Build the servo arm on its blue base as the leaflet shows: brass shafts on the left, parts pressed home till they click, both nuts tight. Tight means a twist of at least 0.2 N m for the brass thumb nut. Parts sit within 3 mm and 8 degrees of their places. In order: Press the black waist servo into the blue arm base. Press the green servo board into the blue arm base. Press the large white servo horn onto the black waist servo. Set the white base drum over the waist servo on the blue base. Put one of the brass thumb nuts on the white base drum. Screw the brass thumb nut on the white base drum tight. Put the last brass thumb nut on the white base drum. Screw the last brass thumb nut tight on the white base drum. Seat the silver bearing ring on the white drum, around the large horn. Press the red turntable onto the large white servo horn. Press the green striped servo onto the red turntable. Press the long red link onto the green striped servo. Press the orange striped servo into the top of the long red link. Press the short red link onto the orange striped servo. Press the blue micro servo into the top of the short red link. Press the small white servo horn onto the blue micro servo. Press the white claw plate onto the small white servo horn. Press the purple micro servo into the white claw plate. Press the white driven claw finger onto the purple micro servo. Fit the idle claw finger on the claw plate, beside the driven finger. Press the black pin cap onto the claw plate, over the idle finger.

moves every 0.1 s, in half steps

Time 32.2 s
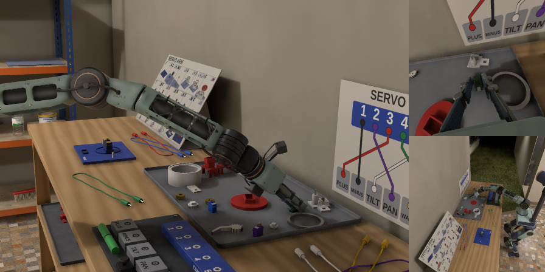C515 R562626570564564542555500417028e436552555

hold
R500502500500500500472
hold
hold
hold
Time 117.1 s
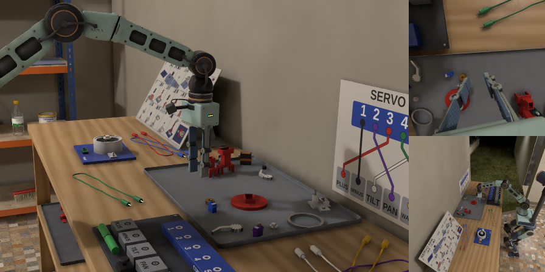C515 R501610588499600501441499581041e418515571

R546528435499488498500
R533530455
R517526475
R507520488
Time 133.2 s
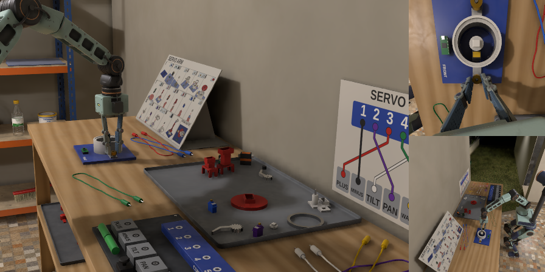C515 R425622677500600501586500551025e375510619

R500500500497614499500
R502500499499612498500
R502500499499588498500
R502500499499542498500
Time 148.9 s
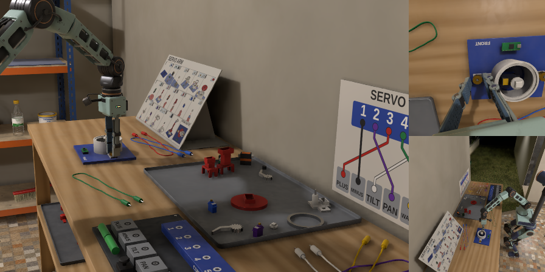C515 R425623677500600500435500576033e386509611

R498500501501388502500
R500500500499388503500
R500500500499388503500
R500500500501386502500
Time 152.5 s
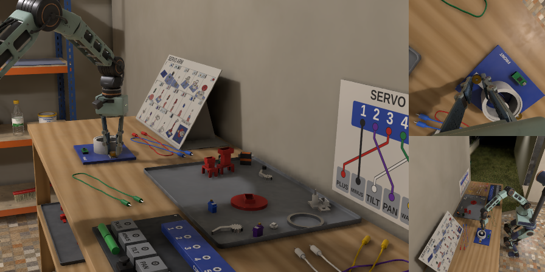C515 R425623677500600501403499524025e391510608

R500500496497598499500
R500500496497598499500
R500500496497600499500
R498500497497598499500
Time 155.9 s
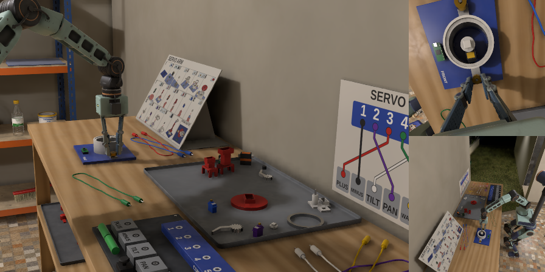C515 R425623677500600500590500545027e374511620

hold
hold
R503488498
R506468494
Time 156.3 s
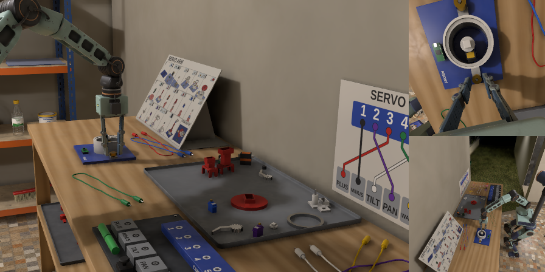C515 R425622677500600500590500544033e374511620

R521454482502502499500
R543456460503506501500
R565462439507512503500
R579470426510520505500
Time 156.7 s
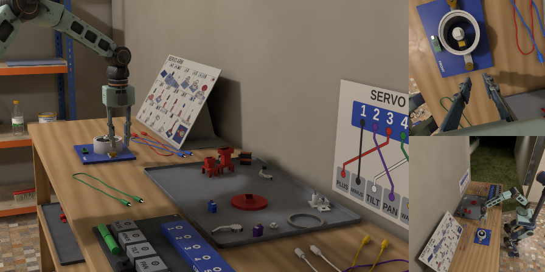C515 R434613669499600503592499540033e376505613

R587476421513524506504
R592480417513528506500
R592486417515530505515
R592488417517530504500
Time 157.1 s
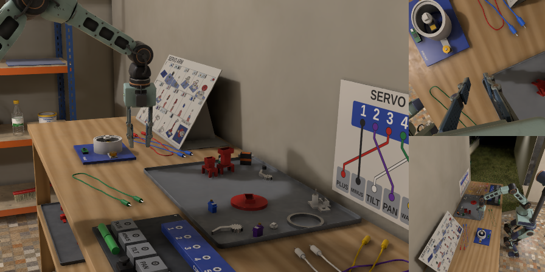C515 R453608651497599513598500521043e386502603

R594490416517532501521
R592494417519534500500
R592496417519536500527
R594496416521538499500
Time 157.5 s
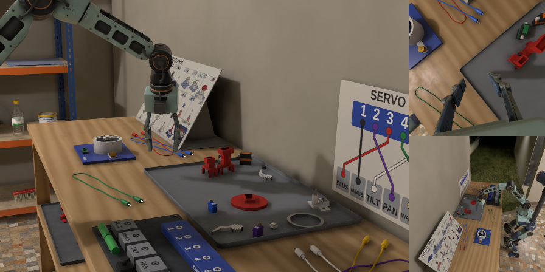C515 R474607633501596527600500495070e397503592

R592498417521536496526
R592498417520538494500
R592500417519538493514
R595500418519538493500
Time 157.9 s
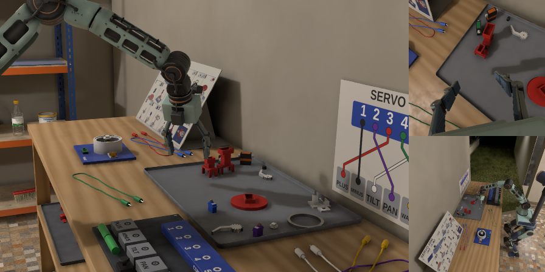C515 R494606615513591540595500468102e406505582

R595502415520538490505
R594504416519538488500
R594504416516538488500
R594504416515536486500
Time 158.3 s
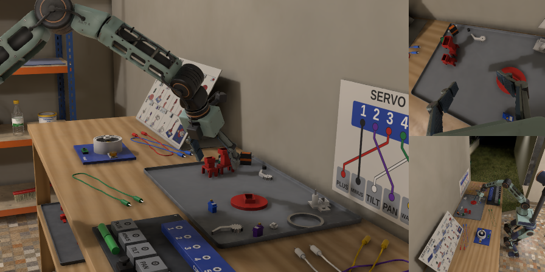C515 R514607597531583546582501443107e414510572

R594506416515536486500
R592508417515534486500e532536465
R594510416512534485500
R594510416509532485500
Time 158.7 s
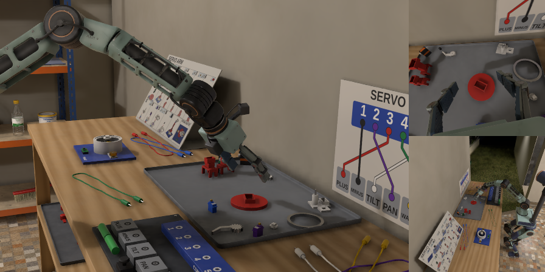C515 R535608578550575543565501424107e422519563

R593512419509528485500
R595516418507526486500
R590520421506524487500
R577520432504518488500
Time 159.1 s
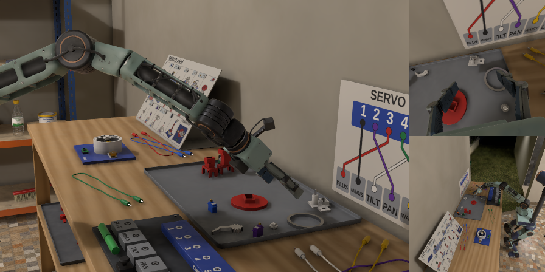C515 R555612560564567537549501413107e430533555

R563522446502512492500
R545524462
R526524481
R513520494
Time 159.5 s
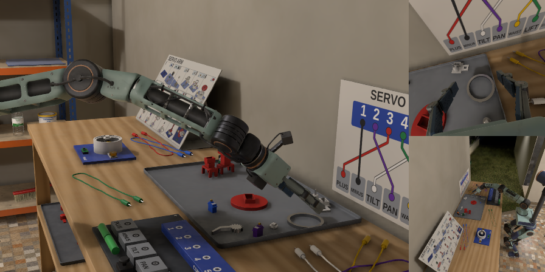C515 R565616551568565534544500410107e435548549

R506512501
R501504502
hold
R499500503
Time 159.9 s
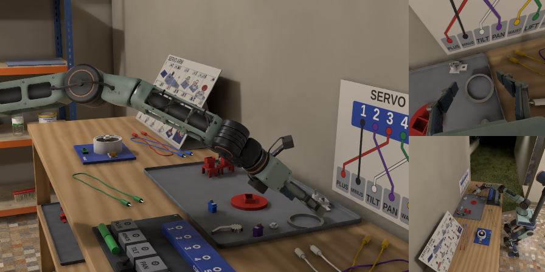C515 R565618551569564534544500410107e435550548

hold
R500508504
R502520503
R503530505
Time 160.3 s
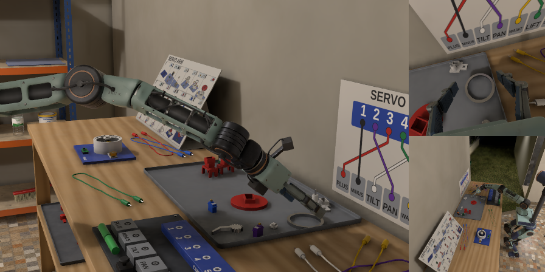C515 R565620552569564534544500410106e436551549

R502532503
R501528502
R500522500
R500514500
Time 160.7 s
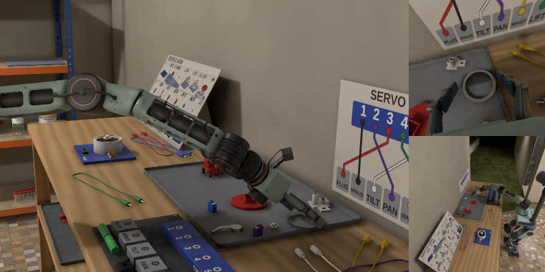C515 R566626552569564534544500410107e436555548

hold
hold
R499500498500500500460
R499500498500500500460
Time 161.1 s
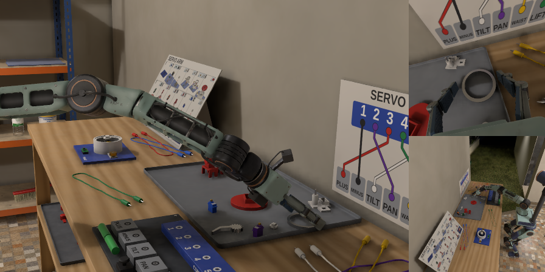C515 R566627552569564534544500410106e436555548

R500500500500500500460
R501500502500500500460
R499500506500500500460
R499500506500500500460
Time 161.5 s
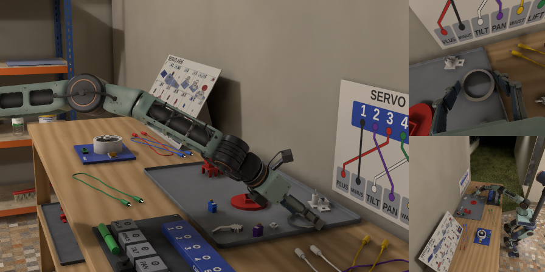C515 R566626551569564533543500410092e436554548

R499500506500498500460
hold
hold
hold
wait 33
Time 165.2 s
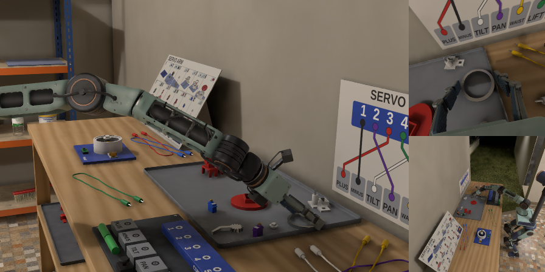C515 R566626551569564533543500410092e436554548

hold
hold
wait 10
R499500506500498500514
hold
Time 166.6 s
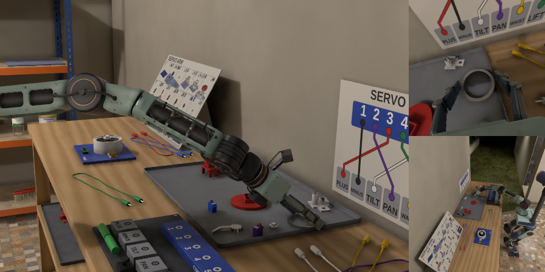C515 R566627552569564533544500410097e436554548

hold
R500500500
hold
R500488500
R500474500
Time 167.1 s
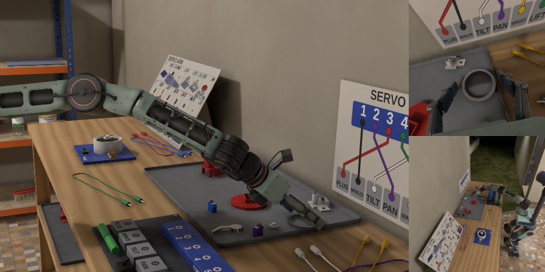C515 R566626552569564533544500410106e436554548

R500464500
R500468500
R500478500
R500492500
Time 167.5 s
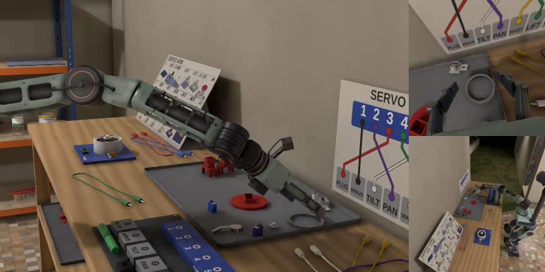C515 R566619552569564533544500410106e435550549

hold
hold
R500498500500504500500
R500496500500506500500
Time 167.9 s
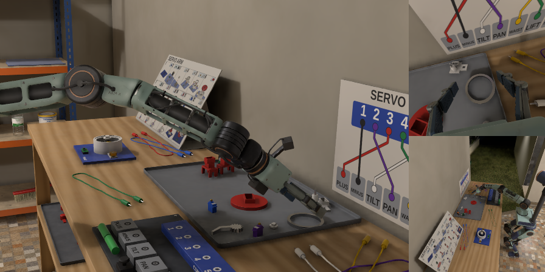C515 R566619552569564533543500410106e435550549

hold
R502496499500504500500
hold
R500498500
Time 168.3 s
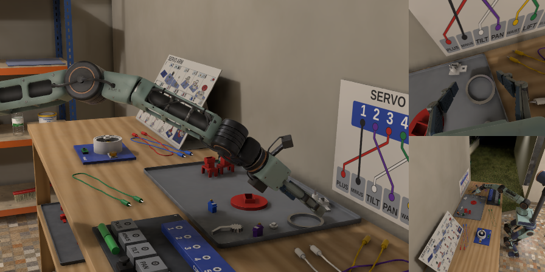C515 R566618552570564531541500409106e435548550

hold
hold
R500514500
R500526500
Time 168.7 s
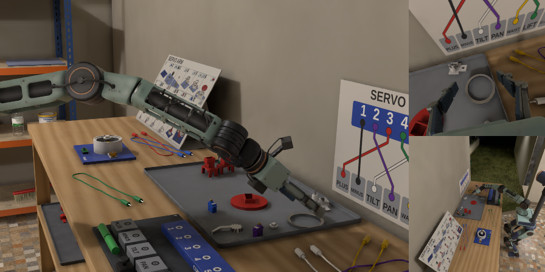C515 R566620552570564531541500409106e435549550

R500534500
R500530500
R500524500
R500516500
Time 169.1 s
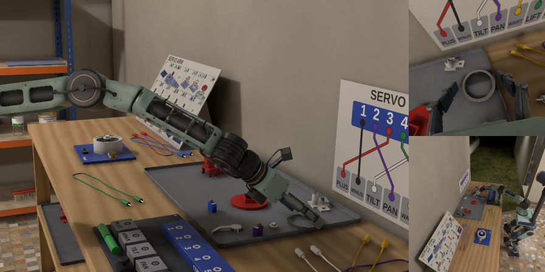C515 R566626552570564531540500409106e436552549

R500506500
hold
hold
R498500501500500500460
R498500501500500500460
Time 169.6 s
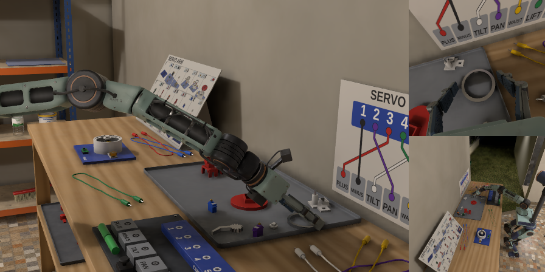C515 R566627552570564531540500409106e436553549

R500500500500500500460
R500500500501500502460
R500502504501498502460
R500502504500498500460
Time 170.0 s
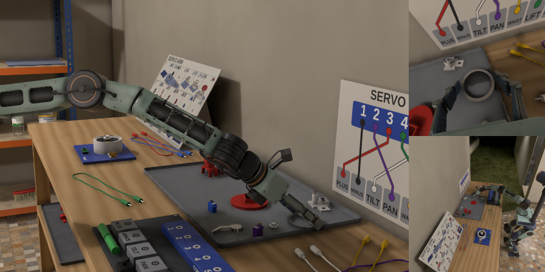C515 R566626551570565531540500409092e436553549

R500502504502500499460
hold
hold
hold
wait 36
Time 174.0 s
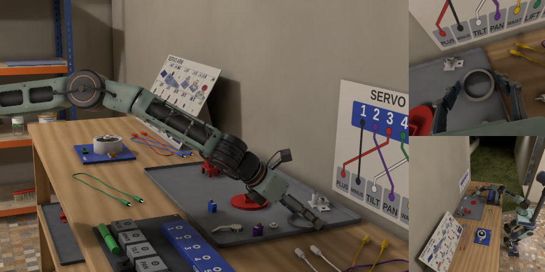C515 R566626551570564531540500408092e436552549

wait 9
R500502504500498500514
hold
hold
hold
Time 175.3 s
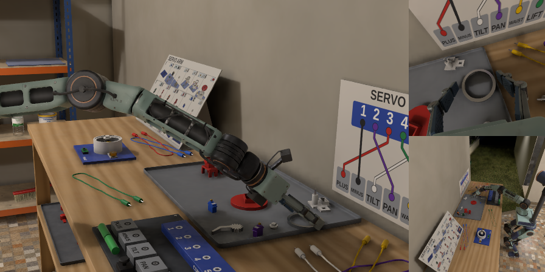C515 R566627552570564531541500409106e436553549

hold
R499488498
R500474500
R500464500
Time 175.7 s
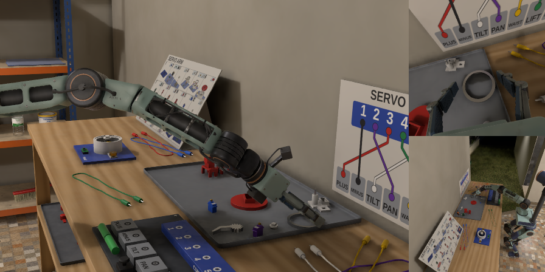C515 R566624552570564532541500409106e436551549

R500466500
R500478500
hold
hold
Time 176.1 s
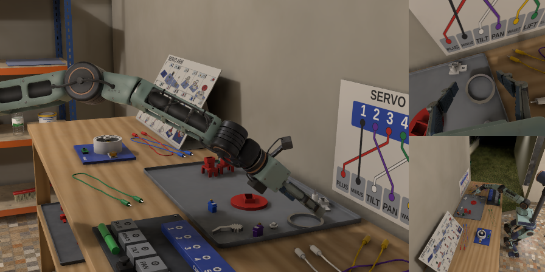C515 R566619552570564531541500409106e435548550

R502498499
R501494497
hold
hold
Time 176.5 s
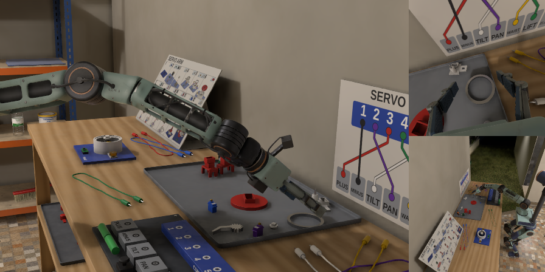C515 R566618552570564531541500409106e435548550

R500500500
hold
R500502500
R501514502
R501526502e504518507
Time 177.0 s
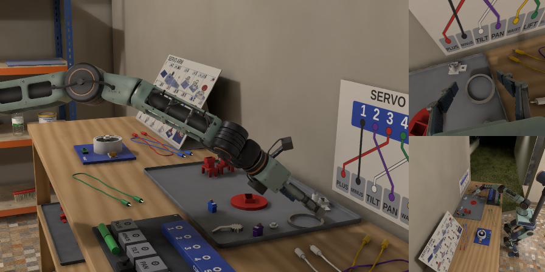C515 R566620552570564531541500409106e435549549

R501532502
R501530502
R500524500
R500516500
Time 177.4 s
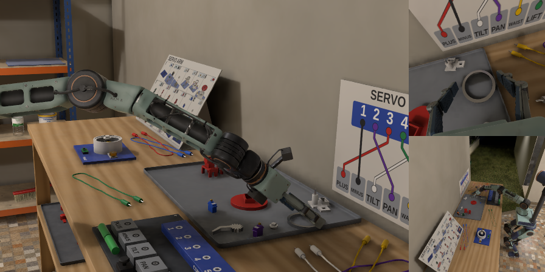C515 R566626552570564532541500409106e436553550

hold
hold
hold
R500500500500500500460
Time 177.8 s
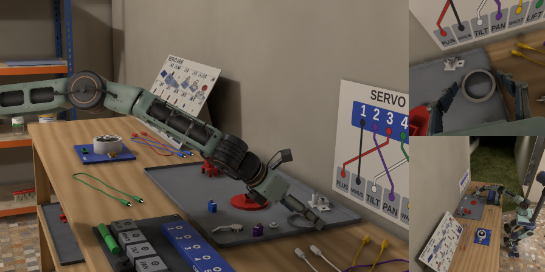C515 R566626552570564532541500409106e436554550

R500500500500500500460
R500500500500500500460
R499500503501500502460
R499502503500500500460
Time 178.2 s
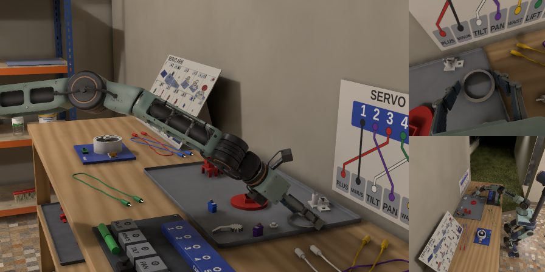C515 R566626552570564531540500409093e436554550

R499502503500498500460
hold
hold
hold
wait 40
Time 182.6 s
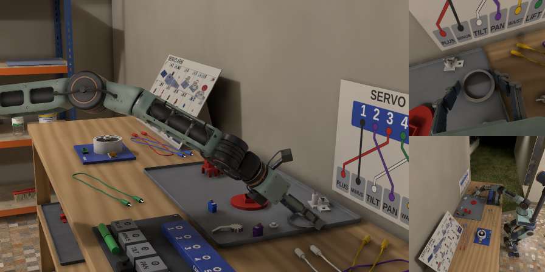C515 R566626552570564531541500409092e436554550

hold
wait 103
R499502503500500500514
hold
hold
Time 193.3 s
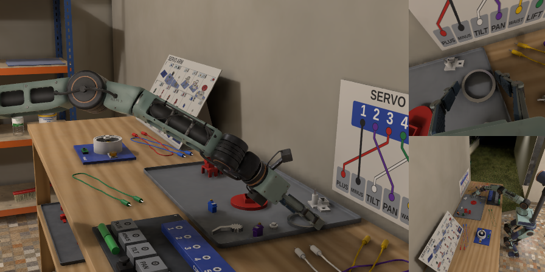C515 R566627552570564531541500409104e436553550

hold
R499496498
R500484500
R500470500
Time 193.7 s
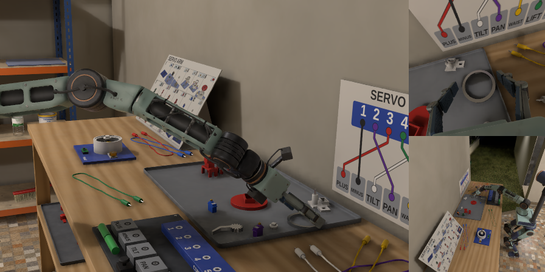C515 R566624552570564531541500409107e436552550

R500464500
R500468500
R500482500
hold
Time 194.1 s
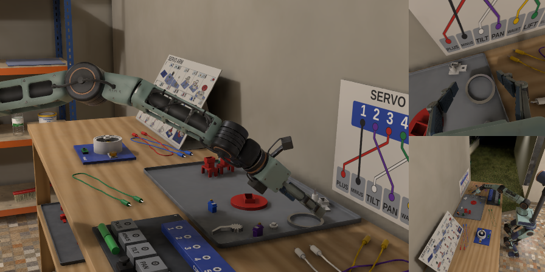C515 R566619552570564531541500409106e435549551

hold
R499500503500500500460
R494500513500500500460
R487498525500500500460
R482498535500500500460
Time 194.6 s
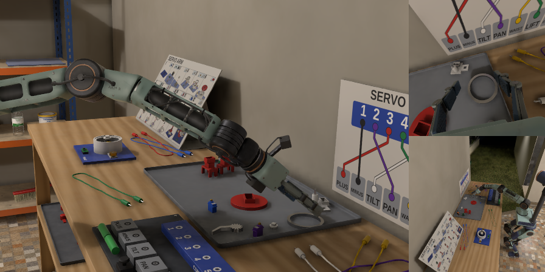C515 R564619555570564531541500409088e435546552

R478502540500500500460
R479508537498500501466
R483510532
R490516518
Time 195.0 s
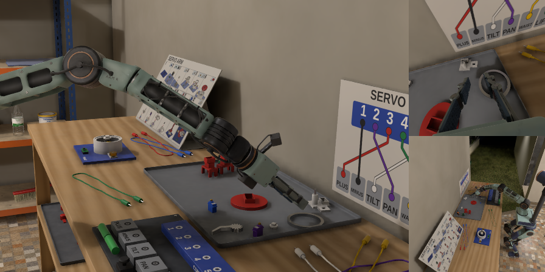C515 R560620563570564531541500409040e433539557

R496520505
R500522500
R500518500
R500514500
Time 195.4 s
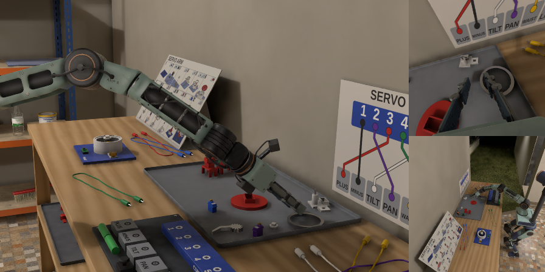C515 R560624564570565531541500409040e433541556

R500510500
R498506504
R495502510
R492498517
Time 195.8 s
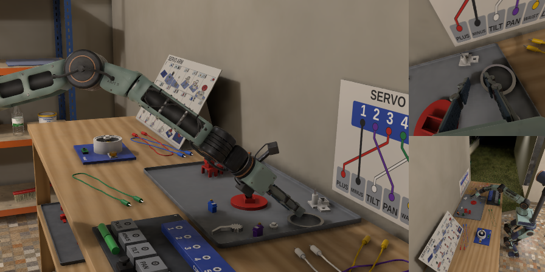C515 R559626564570564531541500409040e433541557

R491498520
R491500523
R488502526
R487502525
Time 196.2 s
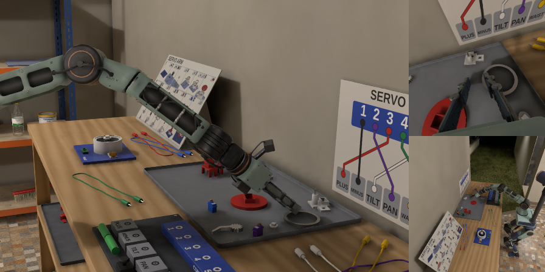C515 R557626569570564531541500409040e432538559

R490498521
R494500516
R496500509
R499494503
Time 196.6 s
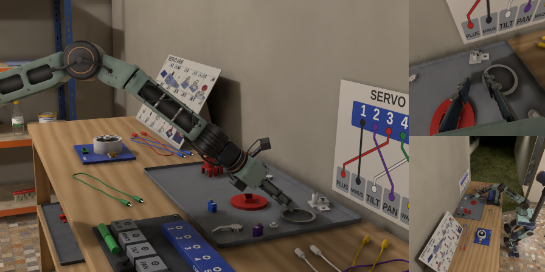C515 R556626573570564531541500409040e432536560

R502486499500498500540
R503476493500500500540
R506472487501500502540
R514474477499496506540
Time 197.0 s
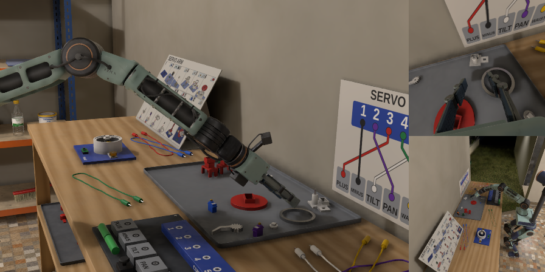C515 R556621571570565531541500409064e431535560

R521482465496494509540
R525488458493494512528
R524494456493494512500
R517498468497496507500
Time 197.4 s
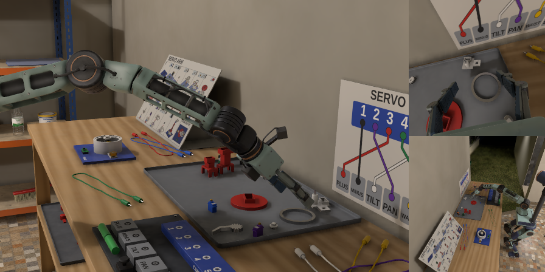C515 R561618563562571532545500411106e434545558

R512500478
R507498488
hold
hold
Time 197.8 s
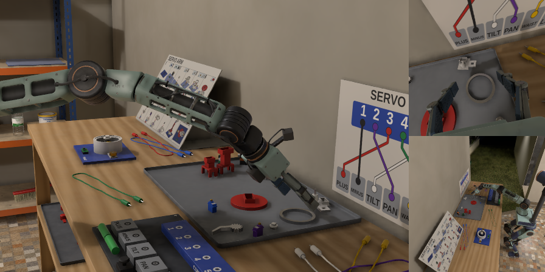C515 R563618560562572532546500411106e435549555

hold
hold
R500512500
R499526498
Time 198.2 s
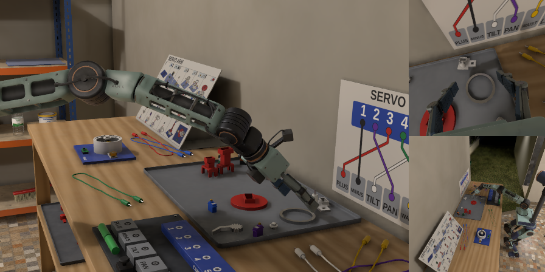C515 R563620560562572532546500411106e435549555

R499534498
R499532498
R500526500
R500516500
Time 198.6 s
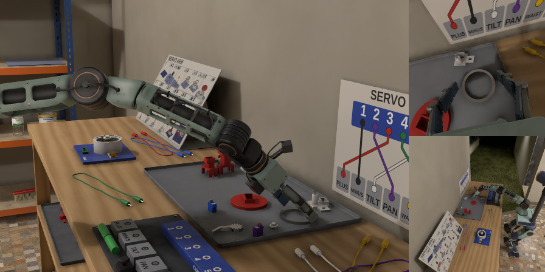C515 R563626560562572532546500411106e436552554

hold
hold
R500500500
R500500500498500501460
R500502500498500501460
